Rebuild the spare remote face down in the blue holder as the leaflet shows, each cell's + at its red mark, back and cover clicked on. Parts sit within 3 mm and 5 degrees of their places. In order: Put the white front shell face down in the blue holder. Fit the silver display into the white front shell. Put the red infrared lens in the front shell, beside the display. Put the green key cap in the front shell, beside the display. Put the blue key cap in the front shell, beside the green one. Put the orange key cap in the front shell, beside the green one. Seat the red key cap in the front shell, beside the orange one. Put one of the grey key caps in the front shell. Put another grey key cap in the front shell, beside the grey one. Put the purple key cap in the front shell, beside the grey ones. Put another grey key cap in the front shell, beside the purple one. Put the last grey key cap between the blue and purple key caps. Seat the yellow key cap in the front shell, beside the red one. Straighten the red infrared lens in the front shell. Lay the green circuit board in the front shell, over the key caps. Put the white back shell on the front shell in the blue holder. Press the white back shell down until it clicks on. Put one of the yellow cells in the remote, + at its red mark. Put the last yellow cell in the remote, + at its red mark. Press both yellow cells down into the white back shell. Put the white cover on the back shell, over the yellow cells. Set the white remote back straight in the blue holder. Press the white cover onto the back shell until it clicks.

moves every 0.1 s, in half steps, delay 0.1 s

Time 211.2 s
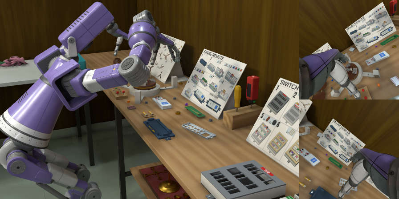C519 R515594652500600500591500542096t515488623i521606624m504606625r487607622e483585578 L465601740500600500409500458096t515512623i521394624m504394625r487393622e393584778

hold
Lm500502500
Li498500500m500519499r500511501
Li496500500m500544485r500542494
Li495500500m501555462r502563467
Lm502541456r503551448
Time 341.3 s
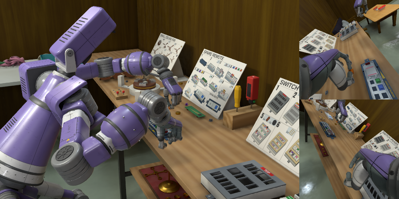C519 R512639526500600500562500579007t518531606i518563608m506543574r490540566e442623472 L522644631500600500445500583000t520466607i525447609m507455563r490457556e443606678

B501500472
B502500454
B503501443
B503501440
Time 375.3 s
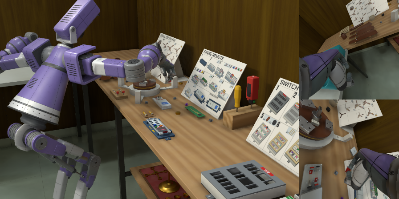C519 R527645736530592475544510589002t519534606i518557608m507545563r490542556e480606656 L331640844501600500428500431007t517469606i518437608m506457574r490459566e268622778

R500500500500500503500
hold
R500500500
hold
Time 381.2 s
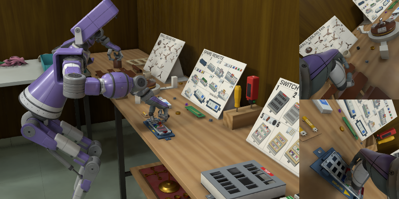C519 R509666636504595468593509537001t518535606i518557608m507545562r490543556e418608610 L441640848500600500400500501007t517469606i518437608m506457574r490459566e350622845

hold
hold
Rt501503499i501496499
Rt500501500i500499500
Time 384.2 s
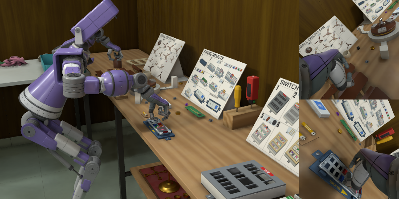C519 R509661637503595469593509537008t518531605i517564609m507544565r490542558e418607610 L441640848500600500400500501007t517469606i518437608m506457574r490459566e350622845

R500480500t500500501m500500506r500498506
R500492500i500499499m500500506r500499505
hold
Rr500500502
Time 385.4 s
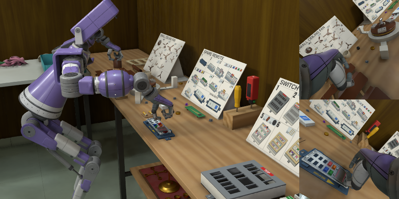C519 R512656618500600499594500535007t518531606i518563608m507544574r490540566e417607610 L441639848500600500400500501007t517469606i518437608m506457574r490459566e350622845

hold
hold
R500500500
R501502501t500503500i501497500
R503518513499502501500t500505500i501495500
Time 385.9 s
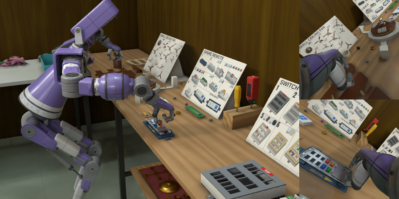C519 R512657617500600500594500534007t518531606i518563608m507544574r490540566e417607610 L441640848500600500400500501007t517469606i518437608m506457574r490459566e350622845

R504532523499506501500
R503528519i500495500
Ri500495500
Rt499501500i500495500
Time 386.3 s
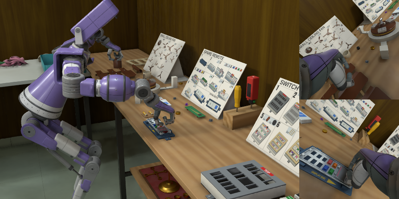C519 R513662620499600500595501532000t518536606i519557608m507544574r490540566e418607610 L441640848500600500400500501007t517469606i518437608m506457574r490459566e350622845

Rt500502500i501495500
R500500500t500503500m499500501
R500506500t500504500
R500514500500502500500t500504500
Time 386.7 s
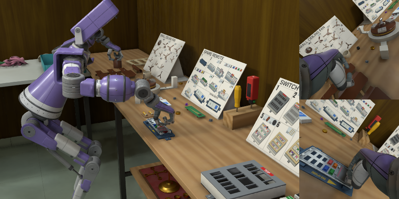C519 R513662620500600500595500532000t518538607i519551608m506544574r490540566e418607610 L441640848500600500400500501007t517469606i518437608m506457574r490459566e350622845

R500518500t500505500
R500518500t500502498i500497498m500500499
R500514500m500500497r500500498
R500510500t500502498r500500497
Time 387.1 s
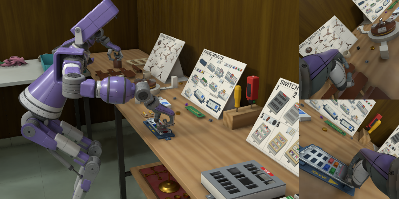C519 R513666620499600500595501531000t517540607i519552608m506544574r490540566e418608610 L441640848500600500400500501007t517469606i518437608m506457574r490459566e350622845

R501504499501498499500t501502499m500500497r500500497
R501502499m500500497r500500497
R503502497500496500500r500501498
R504502499t501504498i501497498
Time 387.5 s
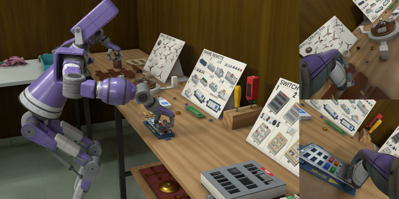C519 R513666620500600500595500532000t518540606i519551607m506544570r490540562e418608610 L441640848500600500400500501007t517469606i518437608m506457574r490459566e350622845

R504502499500496500500t501507497i501494497m500500498r500501499
R504502499500496500500t501506497i501495497m500500497r500501497
Rt500503498i500497498
R501500499t500504498m500500497
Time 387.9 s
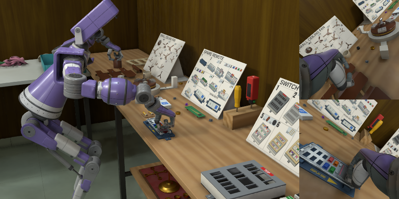C519 R514667620500600500594500535000t518540606i519550607m506544567r490542559e420608610 L441640848500600500400500501007t517469606i518437608m506457574r490459566e350622845

R501500499500502500500
R501500499500504500500i501496498m500501498r500501499
Rt501505498
Rm500501499r500501498
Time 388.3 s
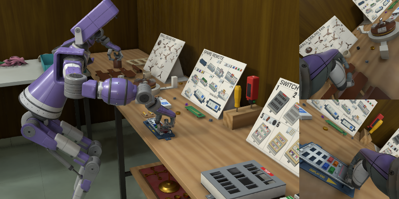C519 R515667620500600500594500533000t517540606i519551607m506545564r490543558e420608610 L441640848500600500400500501007t517469606i518437608m506457574r490459566e350622845

Rt500503498i500497498r500500499
hold
Rm500499501r500499501
hold
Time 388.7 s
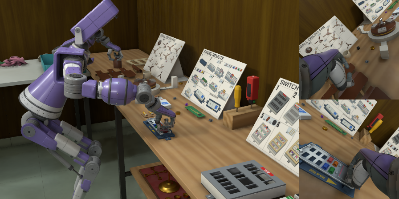C519 R515667620500600500594500533000t517540606i519551607m506545564r490542557e419608610 L441640848500600500400500501007t517469606i518437608m506457574r490459566e350622845

hold
hold
hold
hold
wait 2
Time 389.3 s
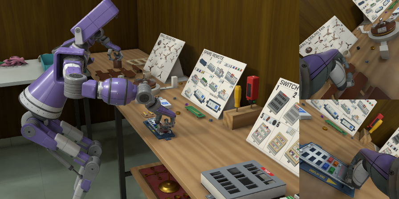C519 R514667620500600500594500533000t517540606i519551607m506544565r490542557e419608610 L441640848500600500400500501007t517469606i518437608m506457574r490459566e350622845

hold
hold
hold
hold
R500496500
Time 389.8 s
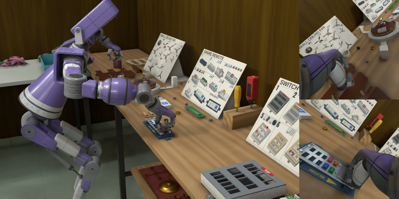C519 R514667620500600500594500533000t517540606i519551607m506544565r490542557e419608610 L441640848500600500400500501007t517469606i518437608m506457574r490459566e350622845

R500488500t500502499i500499499m500500502r500500502
R498470507t500497500i499506500m500498504r500499505
R495456515t500492500i498511500m500499507r500499505
R489450533t500491501i498511500m500501505r500499506
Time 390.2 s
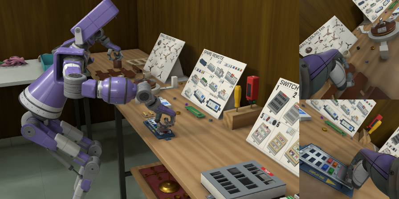C519 R514663621500600500594500533000t517539606i519554607m506543568r490541561e418607610 L441640848500600500400500501007t517469606i518437608m506457574r490459566e350622845

R484458549m500501504
R481484560r500499503
R481514560500498500500m500500502
R483530547m500500502
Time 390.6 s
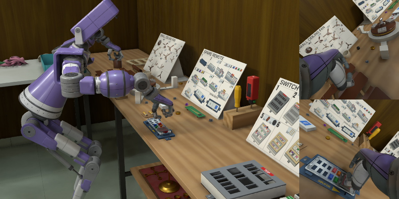C519 R511657631500600500594500533008t517531607i518563607m506544573r490540566e415607609 L441640848500600500400500501007t517469606i518437608m506457574r490459566e350622845

R490528528
R495518512500500500500
hold
hold
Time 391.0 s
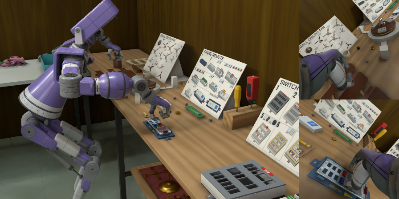C519 R509661636500600500594500534008t517531607i518564607m506543574r490540566e415607609 L441640848500600500400500501007t517469606i518437608m506457574r490459566e350622845

hold
R501504499
R501510499
R500518497
R500522497
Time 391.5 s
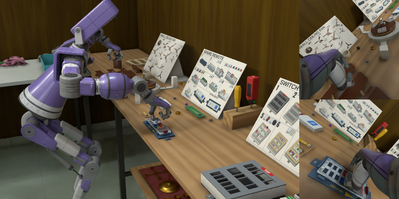C519 R509663636500600500594500534008t517531607i518564607m506543574r490540566e415607609 L441640848500600500400500501007t517469606i518437608m506457574r490459566e350622845

R501520499
R500516500
R500512500
R500508500
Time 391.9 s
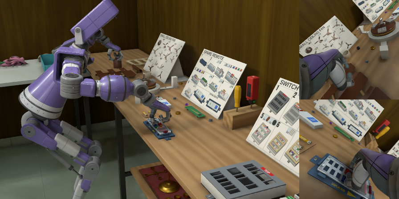C519 R509667636500600500594500534008t517531606i518564607m506543574r490540566e416608609 L441640848500600500400500501007t517469606i518437608m506457574r490459566e350622845

hold
Rt501499500
Rt501498501
hold
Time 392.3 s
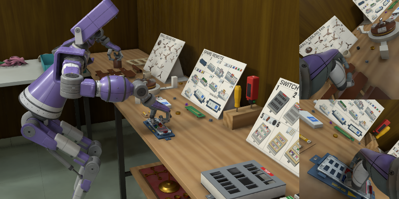C519 R509667636500600500594500534007t517531605i518564607m506543574r490540566e416608609 L441640848500600500400500501007t517469606i518437608m506457574r490459566e350622845

hold
Rt500501501i500498500
Rt500504501i500496500
Ri500495500
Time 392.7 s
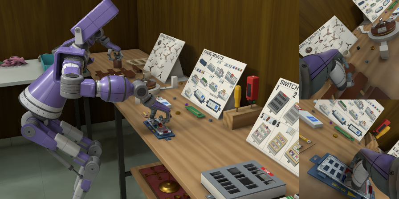C519 R509667636500600500594500534006t517532605i518563607m506543574r490540566e416608610 L441640848500600500400500501007t517469606i518437608m506457574r490459566e350622845

Ri500495500
Rt500502501i500495501
Rt500496501i500496501
Rt500500499i500498499
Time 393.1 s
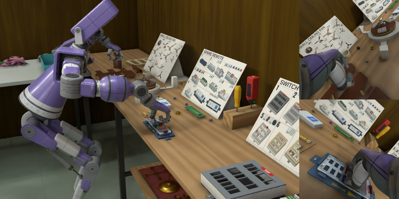C519 R509667636500600500594500534001t517535607i518558608m506543574r490540566e416608609 L441640848500600500400500501007t517469606i518437608m506457574r490459566e350622845

Rt501502498i501498498m500500497r500501498
Rr500500497
Rt500505499i500497499m500500497r500500497
Rt500504499m500500497r500500497
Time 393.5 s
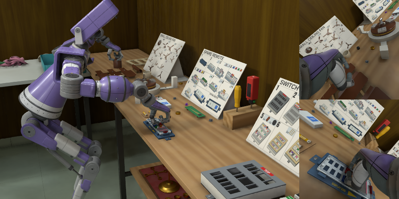C519 R509667636500600500594500534001t518534606i519557607m506544572r490540564e416608609 L441640848500600500400500501007t517469606i518437608m506457574r490459566e350622845

hold
hold
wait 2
R500502500
R500500500
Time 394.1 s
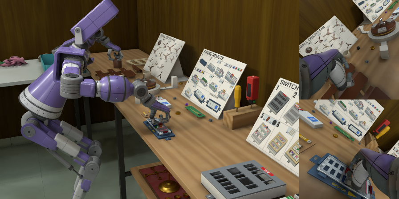C519 R509667636500600500594500534001t517534606i518557608m507544569r490541561e416608609 L441640848500600500400500501007t517469606i518437608m506457574r490459566e350622845

R500498500
R501496499
R501492499i501496498m500500499r500501499
R500490500t500505497i501494497m500500498r500501498
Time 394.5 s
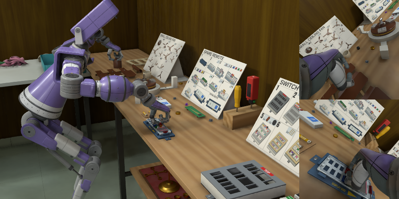C519 R509666636500600500594500534001t518535606i518557608m507544569r490541561e416608609 L441640848500600500400500501007t517469606i518437608m506457574r490459566e350622845

R500488500
R500490500t501507497i501493497m500501498r500501498
R500494500
Rt501508496i502492496m500500497r500501498
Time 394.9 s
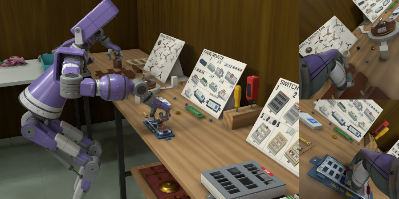C519 R509664636500600500594500534001t518534606i518557608m507544567r490542559e415607609 L441640848500600500400500501007t517469606i518437608m506457574r490459566e350622845

hold
Rm500500497r500501498
hold
hold
